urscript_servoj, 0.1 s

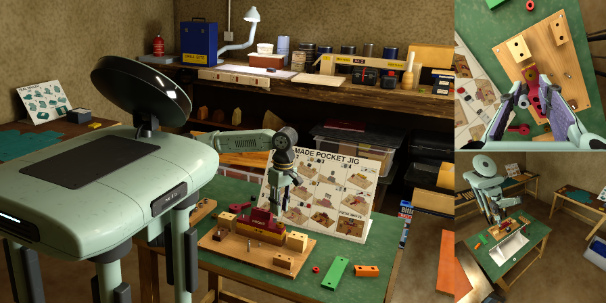R joints -30 105 69 113 68 103 27, 586 -203 991, 0 0 -100, -91 42 0, 32. Torso joints 618. Base. Camera -629 -658 1691, 82 45 -36, 49 -87 2
servoj([-0.5251, 1.8324, 1.1989, 1.9644, 1.1794, 1.7950, 0.4704])
rq_move(187)
set_torso([0.618])
set_base([0.000, 0.000, 0.0000])

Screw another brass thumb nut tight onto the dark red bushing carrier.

servoj([-0.6255, 1.8782, 1.2013, 1.9375, 1.1436, 1.7823, 0.5527])
rq_move(172)
set_base([0.000, 0.000, -0.0003])
